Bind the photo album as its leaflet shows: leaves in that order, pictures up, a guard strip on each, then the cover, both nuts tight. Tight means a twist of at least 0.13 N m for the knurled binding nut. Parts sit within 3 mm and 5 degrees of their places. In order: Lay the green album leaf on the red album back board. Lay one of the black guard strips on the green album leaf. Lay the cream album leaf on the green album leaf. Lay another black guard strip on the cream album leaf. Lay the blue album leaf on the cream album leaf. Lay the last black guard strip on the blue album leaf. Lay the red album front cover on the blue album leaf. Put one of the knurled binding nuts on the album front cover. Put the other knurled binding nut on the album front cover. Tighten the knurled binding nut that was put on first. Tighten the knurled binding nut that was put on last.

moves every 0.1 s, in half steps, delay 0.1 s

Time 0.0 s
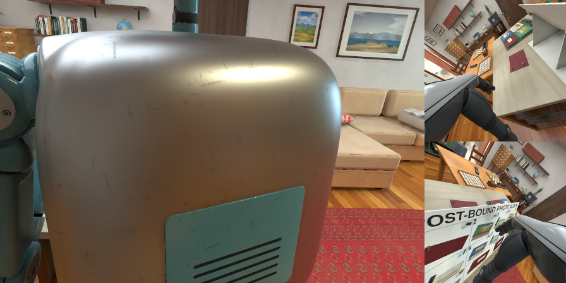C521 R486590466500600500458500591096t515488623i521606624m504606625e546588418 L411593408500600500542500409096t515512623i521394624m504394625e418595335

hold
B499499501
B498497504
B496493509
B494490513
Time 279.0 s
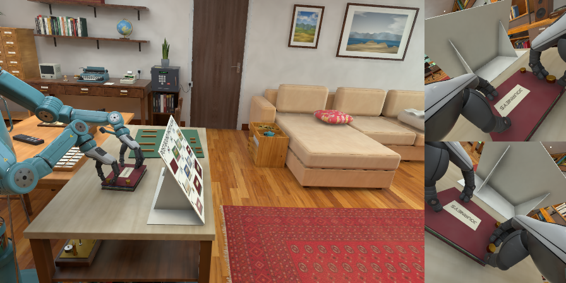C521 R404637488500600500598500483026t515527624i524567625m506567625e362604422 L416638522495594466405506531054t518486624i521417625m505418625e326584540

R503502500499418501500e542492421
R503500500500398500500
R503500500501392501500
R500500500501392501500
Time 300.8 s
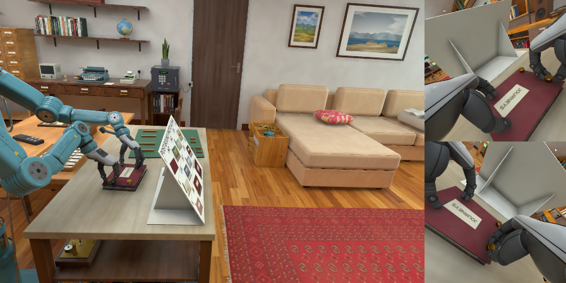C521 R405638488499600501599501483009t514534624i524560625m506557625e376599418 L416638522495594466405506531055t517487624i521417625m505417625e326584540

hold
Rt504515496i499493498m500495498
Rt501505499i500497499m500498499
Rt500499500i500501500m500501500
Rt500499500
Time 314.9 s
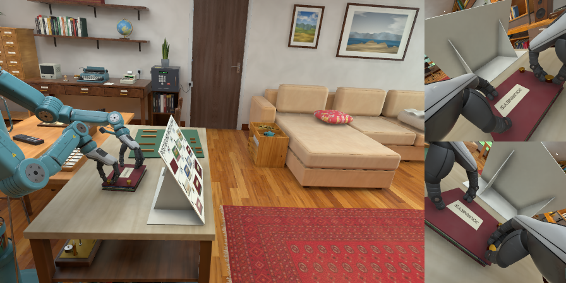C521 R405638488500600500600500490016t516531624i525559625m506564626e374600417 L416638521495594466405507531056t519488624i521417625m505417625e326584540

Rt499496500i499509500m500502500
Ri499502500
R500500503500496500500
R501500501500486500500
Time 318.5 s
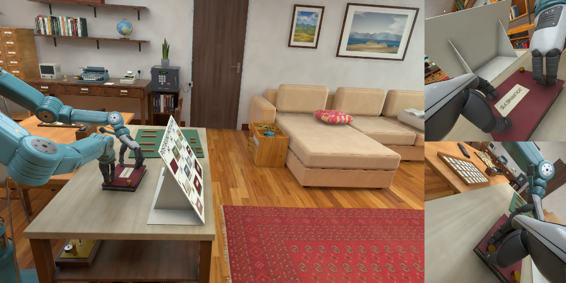C521 R405638487500600500492500600015t515529624i524558626m506560625e400574394 L416638521495594466405507531056t519487624i521417625m505417625e326584540

R501502499500596500500t502524492i498490496m499487495
R503500500500610497500t503526490i497488495m499484493
R503500500500616497500m499484492
R503500500500616500500m499483492
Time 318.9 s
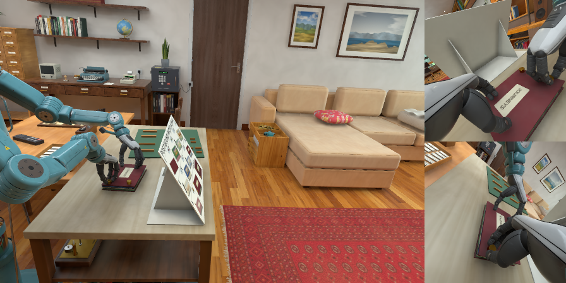C521 R404638487500600500552501586010t515533623i524556625m507560626e388588394 L416638521495594466405507531056t519487624i521417625m505417625e326584540

R501500499500616500500
R501500499499616499500e440542598
R499500499497588497500
R499500499499542499500
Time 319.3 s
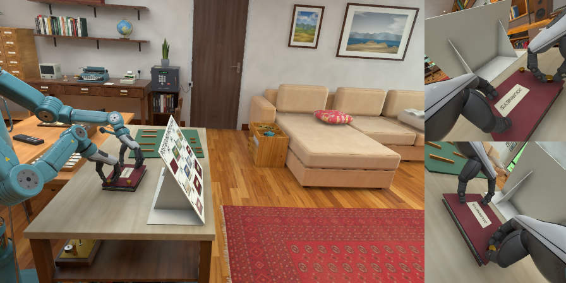C521 R405638487499600501598501519010t515533624i523556625m508559626e374600409 L416638521495594466405507531056t519487624i521417625m505417625e326584540

hold
hold
R499500499497500500500t502518494i499492497m497488494
Rt501505498i500498499m499496498
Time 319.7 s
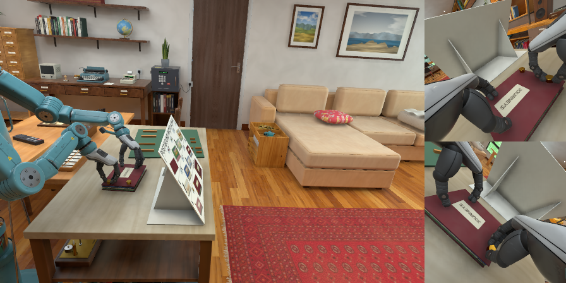C521 R405638487500600501600500501010t515533624i523556625m509560626e372601414 L416638521495594466405507531056t519488624i521417625m505417625e326584540

Rt500499500i500501500m501500500
Rt500498500i499501500m501501500
Rt499498500i499501500m501502500
Rt499498500i499501500
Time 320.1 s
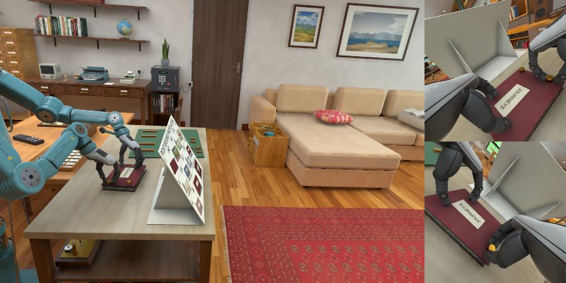C521 R405638487500600500600500501014t516531624i524559625m509561626e372601415 L416638521495594466405507531056t519488624i521417625m505417625e326584540

Rt500494500i500506499m500507499
Rt500496501i500508500m499507499
Ri500507500m498504499
Ri500503500
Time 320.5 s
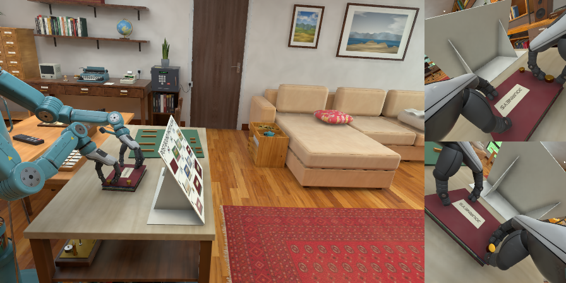C521 R405638487500600500600500501025t515527624i523565625m508567625e372601415 L416638521495594466405507531056t519488624i521417625m505417625e326584540

R501500501500498500500m499499500
R501500501500488500500i500499500
R501500501500470500500
R501500501501438501500
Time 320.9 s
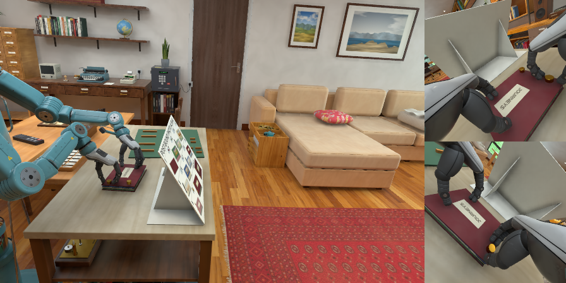C521 R405638487500600500600500504027t515526625i523568625m507568625e372601414 L416638521495594466405507531056t519488624i521417625m505417625e326584540

R501502501501410501500e550468419
R500502500500396500500
R501500499500392500500
R500500500500392503500
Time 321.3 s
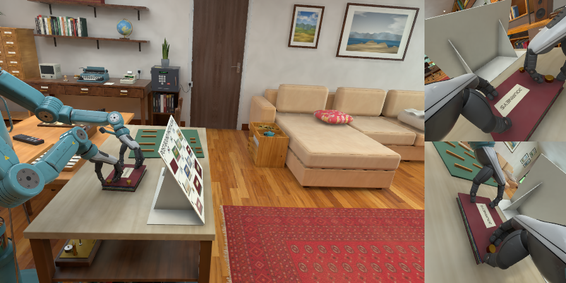C521 R405638487501600499582500558026t515526625i523567625m507568625e381595400 L416638521495594466405507531056t519488624i521417625m505417625e326584540

R500502500500394503500
R501500499501398504500
R503500500503406503500
R504498502503438503500
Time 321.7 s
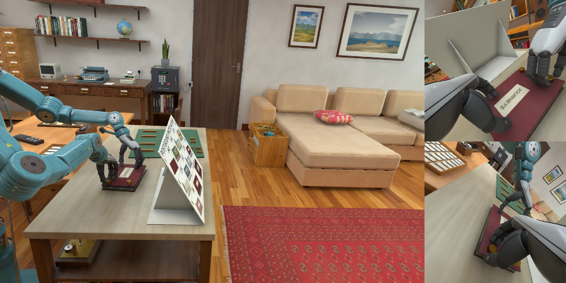C521 R404638487501600499519501598026t515526625i523567625m507568625e393582393 L416638521495594466405507531056t519488624i521417625m505417625e326584540

R503498503501474501500
hold
hold
hold
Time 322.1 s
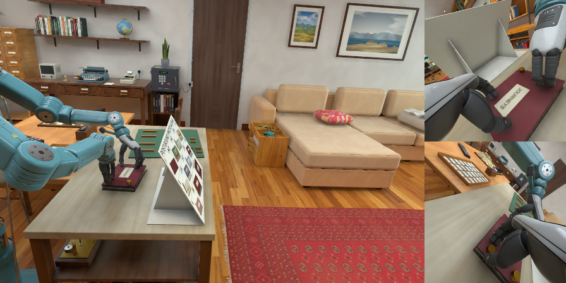C521 R405638487500600500491500600026t515526625i523567625m507568625e397578394 L416638521495594466405507531056t519488624i521417625m505417625e326584540

R500502500t500505500i500497500m500496500
Rt500506500i500496500m500495500
Rt500506500m500495500
Rt500505500i500496500m500495500
Rt500500499i500496500m500495500
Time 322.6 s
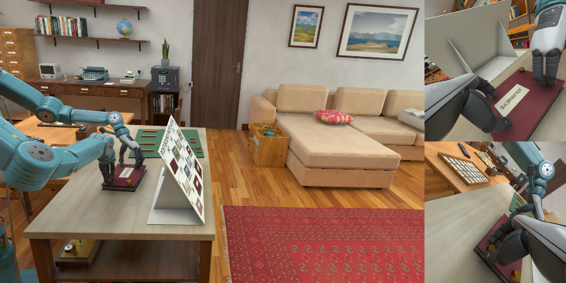C521 R405638487500600500491500600016t515532625i523563625m507562625e397578394 L416638521495594466405507531056t519488624i521417625m505417625e326584540

Ri500496500m500497500
Ri500496500m500500499
Ri500496500
Ri500498500
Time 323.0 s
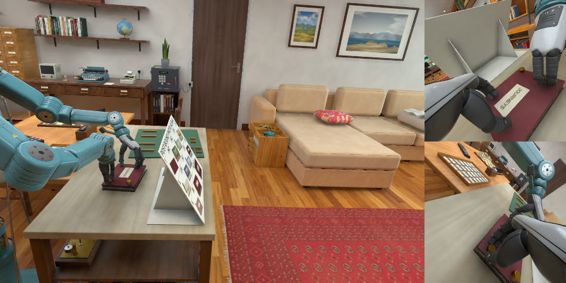C521 R405638487500600500491500600015t515530624i524559625m507561625e397578394 L416638521495594466405507531056t519488624i521417625m505417625e326584540

R500502500500506500500t501511497i499496498m499493498
R500502500500536500500t502521493i498491496m499488496
R500502500500572500500t502523492i498490496m499488495e464540487
R500500500500596500500t502521493
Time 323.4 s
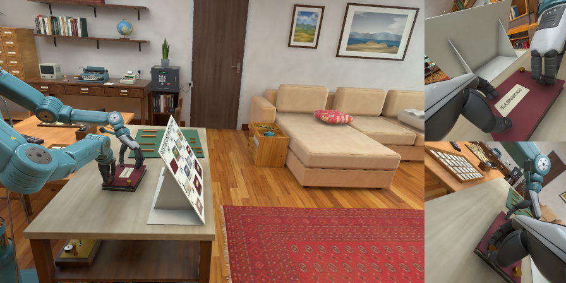C521 R404638487500600500508500600010t515533623i523557625m506560625e396579393 L416638521495594466405507531056t519488624i521417625m505417625e326584540

R501500501500608500500t503523491i498489496m499487494
R501500501499614499500t503526489i498487495m499485493
R503500500500616497500t504529487i497486494m499483492
R503500500500616497500i497486494
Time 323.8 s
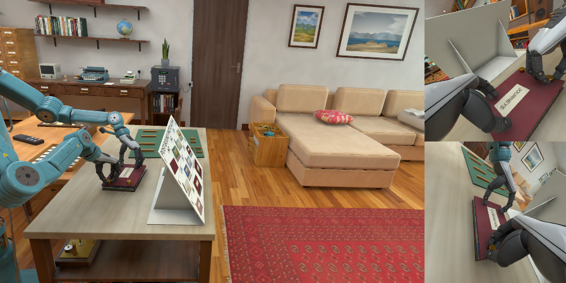C521 R404638487499600500576501565009t515534623i524557625m506560625e384592396 L416638521495594466405507531056t519488624i521417625m505417625e326584540

R501500499499614499500t503528487e440540598
R499500499497586500500m499484492
R499500499499542499500
hold
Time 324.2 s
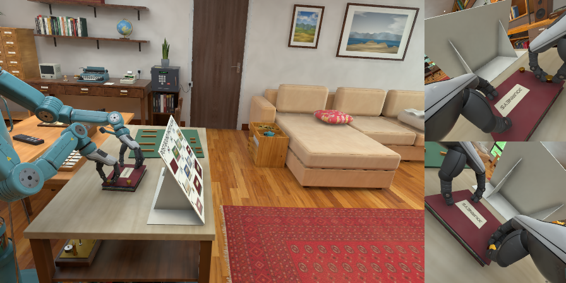C521 R405638488500600501600500501009t516535623i523557625m506560625e371601414 L416638521495594466405507531056t519488624i521417625m505417625e326584540

hold
Rt502526489
Rt501513496i499493498m500492497
Rt500499500i500501500m500499500
Rm500501500
R500500500t500499500i499501500m500502500
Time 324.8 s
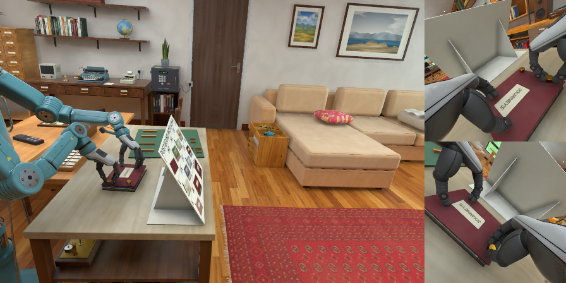C521 R405638487501600501600499500012t516533624i524559625m506561626e371601415 L416638521495594466405507531056t519488624i521417625m505417625e326584540

Rt500499499i499501499m500502499
Rt500497499i500502499m500503499
Rt499494500i500507500m500505500
Rt499495501i500508500m500504500
